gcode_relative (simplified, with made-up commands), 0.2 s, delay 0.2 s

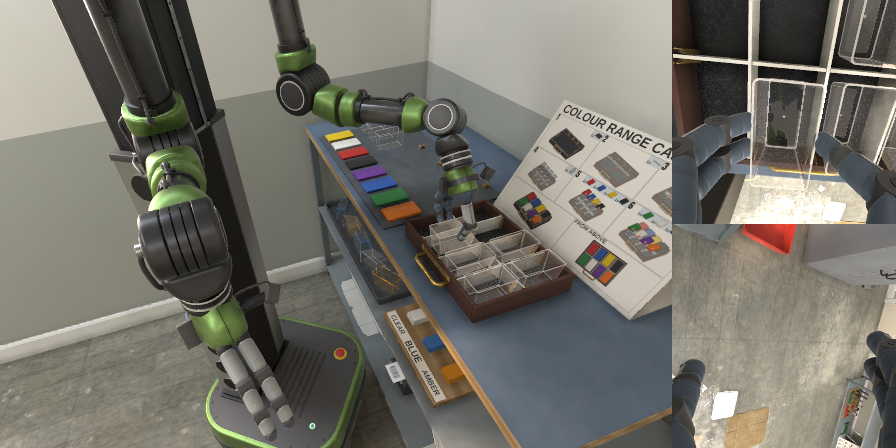R 294 -427 173, 46 -31 -83, 69 -47 56, 126, tips 0 -75 146, 12 74 147, -12 74 147. L 488 91 92, 0 2 -100, 60 -80 -1, 45, tips 0 31 145, 12 -31 147, -12 -31 146. Base. Camera 513 -628 643, -31 73 -60, 94 33 -9

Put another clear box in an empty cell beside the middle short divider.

T2 G91 G1 X0.0 Y-0.1 Z-2.1 A0.0 B0.0 C0.0 S30.7
